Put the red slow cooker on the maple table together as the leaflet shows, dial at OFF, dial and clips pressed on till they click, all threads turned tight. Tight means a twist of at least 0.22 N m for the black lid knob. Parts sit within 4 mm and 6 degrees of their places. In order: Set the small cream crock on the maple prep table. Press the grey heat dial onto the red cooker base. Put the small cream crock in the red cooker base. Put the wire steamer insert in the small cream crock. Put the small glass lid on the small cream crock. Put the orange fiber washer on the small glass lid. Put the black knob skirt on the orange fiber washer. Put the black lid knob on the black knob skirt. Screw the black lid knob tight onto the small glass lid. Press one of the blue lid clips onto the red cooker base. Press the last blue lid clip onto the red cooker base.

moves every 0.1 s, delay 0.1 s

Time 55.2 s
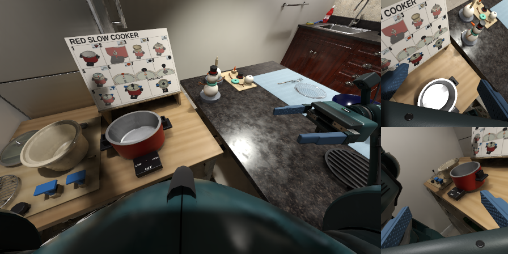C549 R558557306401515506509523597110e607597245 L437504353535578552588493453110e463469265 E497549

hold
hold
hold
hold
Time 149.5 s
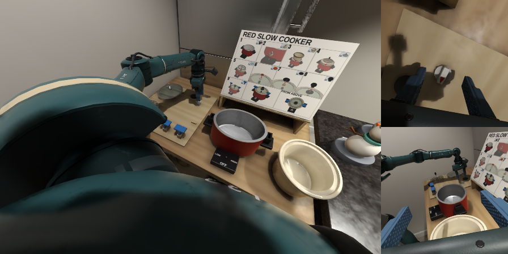C548 R620540280425517563564500576110e611569204 L514610406513599496469500405058e456548353 E550549

hold
hold
hold
hold
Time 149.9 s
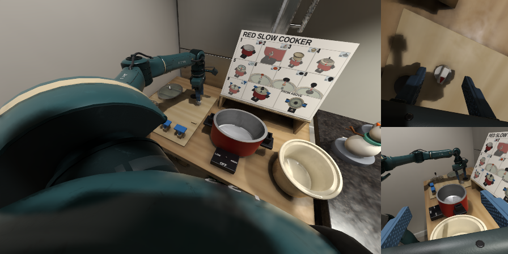C548 R620540280425517563564500576110e611569204 L514610406513599496469500405058e456548353 E550549

hold
hold
hold
hold
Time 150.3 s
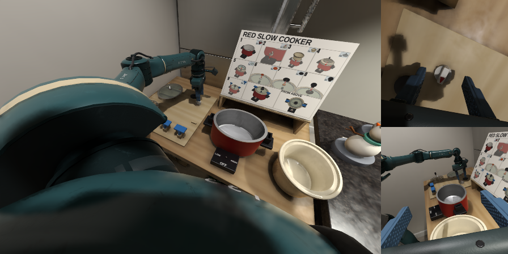C548 R620540280425517563564500576110e611569204 L514610406513599496469500405058e456548353 E550549

hold
hold
hold
hold
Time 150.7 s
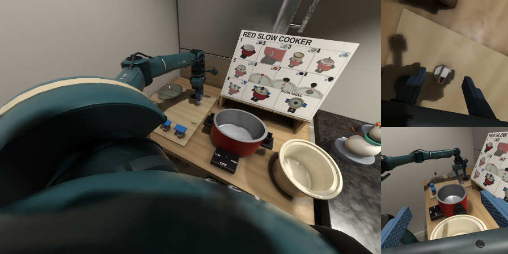C548 R620540280425517563564500576110e611569204 L514610406513599496469500405058e456548353 E550549

hold
hold
hold
hold
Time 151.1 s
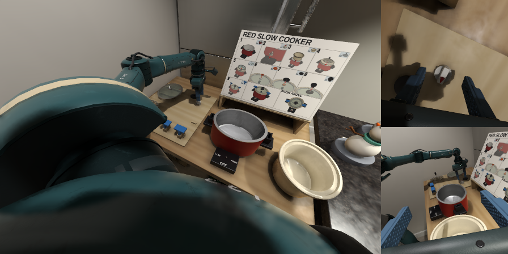C548 R620540280425517563564500576110e611569204 L514610406513599496469500405058e456548353 E550549

hold
hold
hold
hold
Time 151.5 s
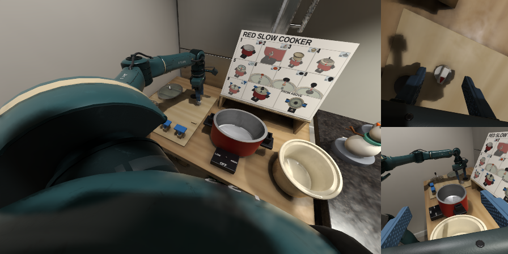C548 R620540280425517563564500576110e611569204 L514610406513599496469500405058e456548353 E550549

hold
hold
hold
hold
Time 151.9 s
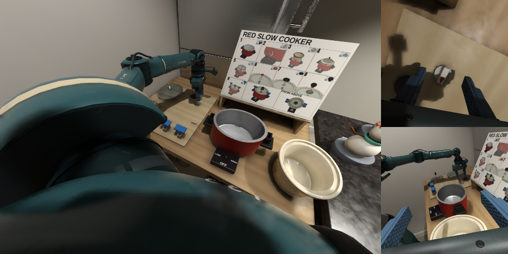C548 R620540280425517563564500576110e611569204 L514610406513599496469500405058e456548353 E550549

hold
hold
hold
L498510500
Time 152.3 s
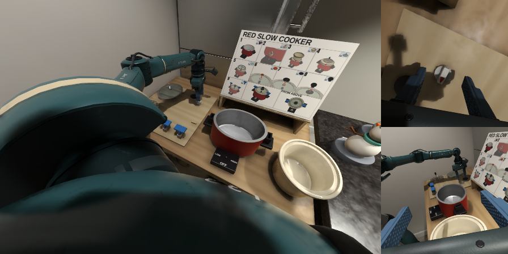C548 R620540280425517563564500576110e611569204 L514610406513599496469500405058e456548353 E550549

L497520500
L498522500
L498518500
L499514500e503502501
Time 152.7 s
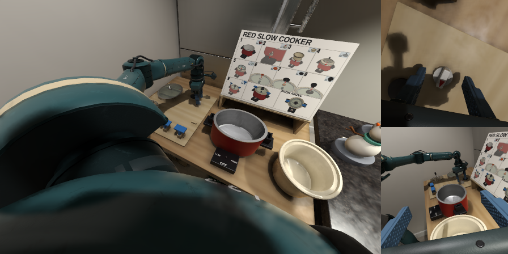C548 R620540280425518563564500576110e611569204 L513618406513599496469500405058e457551353 E550549

L499513500
L500508500
L500503500
hold
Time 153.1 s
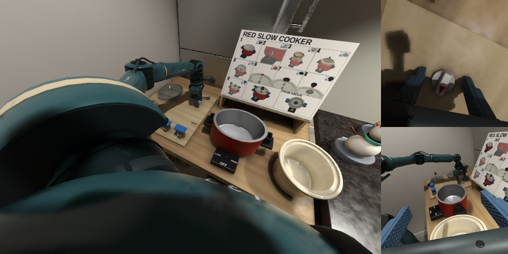C548 R620540280425517563564500576110e611569204 L513622406514599496469500405058e458552353 E550549

hold
hold
hold
hold
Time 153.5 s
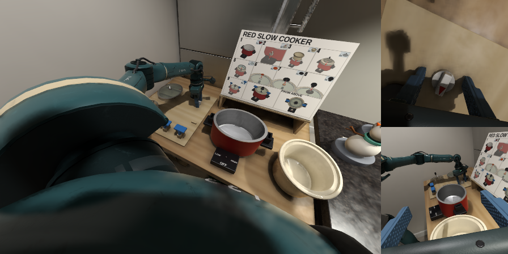C548 R620540280425517563564500576110e611569204 L513622406513599496469500405058e458552353 E550549

hold
hold
hold
hold
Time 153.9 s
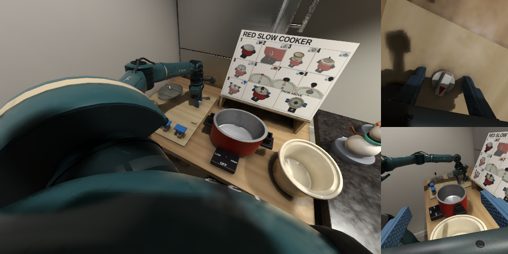C548 R620540280425517563564500576110e611569204 L513622406513599496469500405058e458552353 E550549

hold
hold
hold
hold
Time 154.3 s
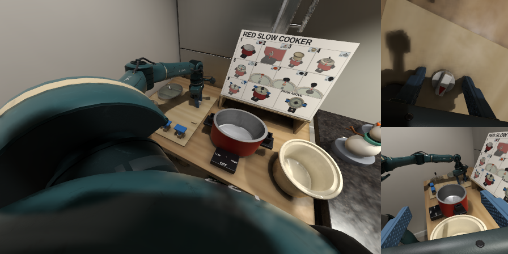C548 R620540280425517563564500576110e611569204 L513622406513599496469500405058e458552353 E550549

hold
hold
hold
hold
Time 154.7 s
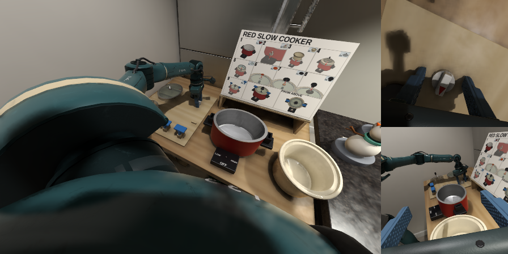C548 R620540280425517563564500576110e611569204 L513622406513599496469500405058e458552353 E550549

hold
hold
hold
L500500500500501501462
hold
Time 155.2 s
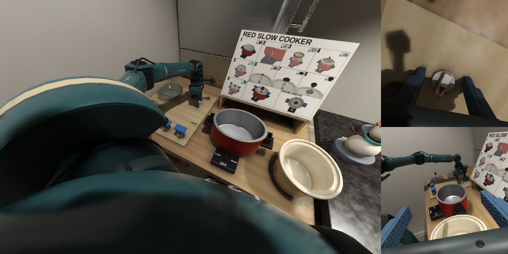C548 R620540280425517563564500576110e611569204 L513622406513599496469500405058e458552353 E550549

L500500500500500500500
hold
hold
hold
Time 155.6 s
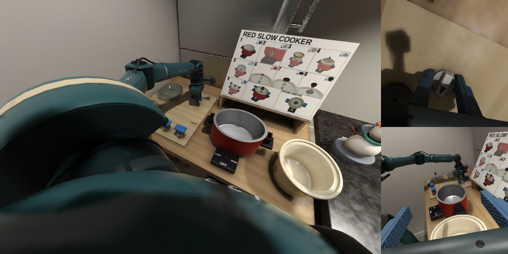C548 R620540280425517563564500576110e611569204 L513622406513599496469500405032e458552353 E550549

hold
hold
hold
hold
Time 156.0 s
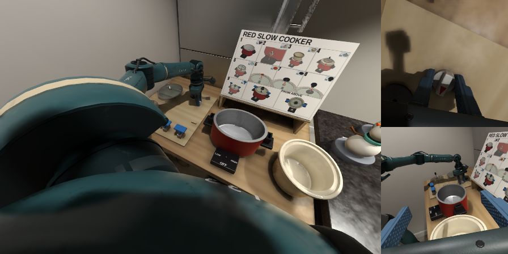C548 R620540280425517563564500576110e611569204 L513622406513599496469500405032e458552353 E550549

hold
hold
hold
hold
hold
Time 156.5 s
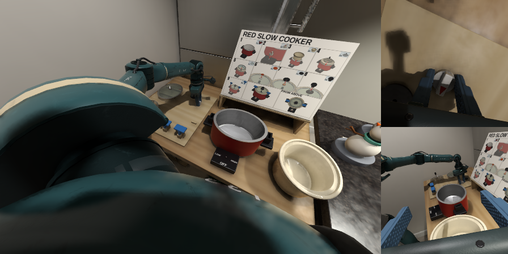C548 R620540280425517563564500576110e611569204 L513622406513599496469500405032e458552353 E550549

hold
hold
hold
hold
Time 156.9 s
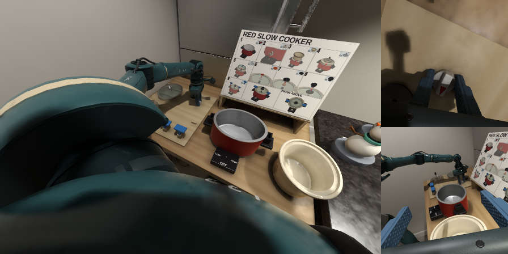C548 R620540280425517563564500576110e611569204 L513622406513599496469500405032e458552353 E550549

hold
hold
hold
hold
